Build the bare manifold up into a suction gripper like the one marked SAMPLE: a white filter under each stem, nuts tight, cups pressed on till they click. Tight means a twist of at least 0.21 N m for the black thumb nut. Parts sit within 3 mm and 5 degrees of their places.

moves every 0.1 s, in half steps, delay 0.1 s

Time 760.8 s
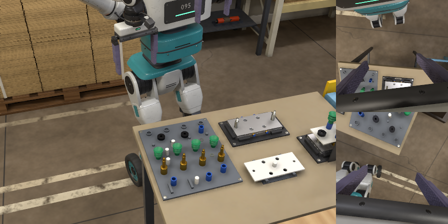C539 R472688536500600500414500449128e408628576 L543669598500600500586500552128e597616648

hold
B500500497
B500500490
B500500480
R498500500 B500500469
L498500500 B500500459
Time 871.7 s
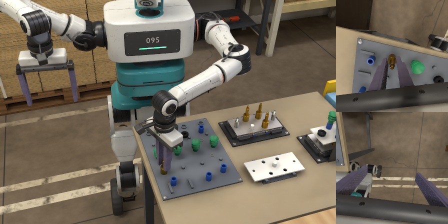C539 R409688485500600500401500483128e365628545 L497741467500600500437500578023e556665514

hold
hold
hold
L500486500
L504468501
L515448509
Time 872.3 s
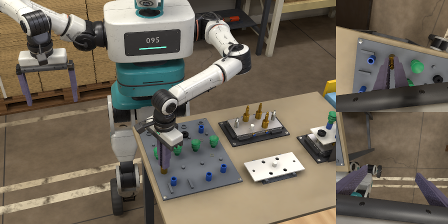C539 R409688485500600500401500483128e365628545 L498738467500600500437500578011e556663514

L531438518
L556452534
L577474546
L587490552e590484540
L589496554
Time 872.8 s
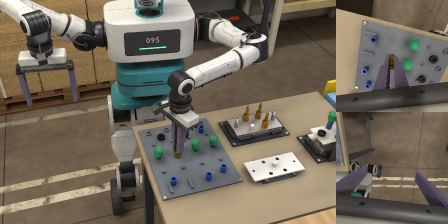C539 R409688485500600500401500483128e365628545 L514728477500600499437501578011e575656522

L589498554
L589500554
L589498554
L589498554
L589498553
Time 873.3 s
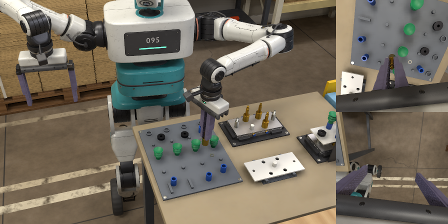C539 R409688485500600500401500483128e365628545 L535727490500600499437501578011e593657535

L589500553
L589500553502502498500e557508583
L589498554
L587498554
L587498552
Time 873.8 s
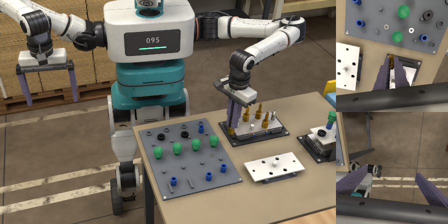C539 R409688485500600500401500483128e365628545 L560727505500600499438500578011e610660557

L584500549
L575502544
L555508531
L533510521
L514508511
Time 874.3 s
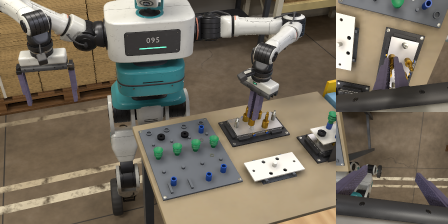C539 R409688485500600500401500483128e365628545 L579728516500600500438500578011e618667579

L505502503500500500500
hold
hold
hold
L498504500
L498508500
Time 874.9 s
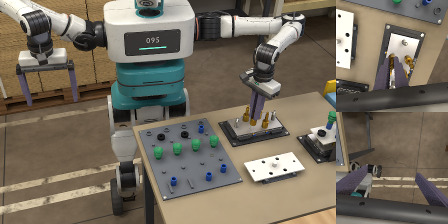C539 R409688485500600500401500483128e365628545 L580728517500600500438500578011e618668582

L500512500
L500510500
L500510500
L500510500
L500510500
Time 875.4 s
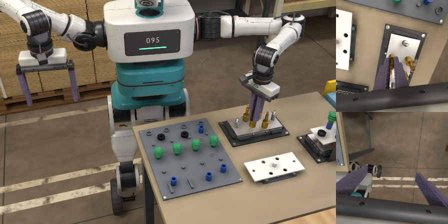C539 R409688485500600500401500483128e365628545 L580731517500600500438500578011e618668582

L500510500
L500510500
L500510500
L500510500
L500508500
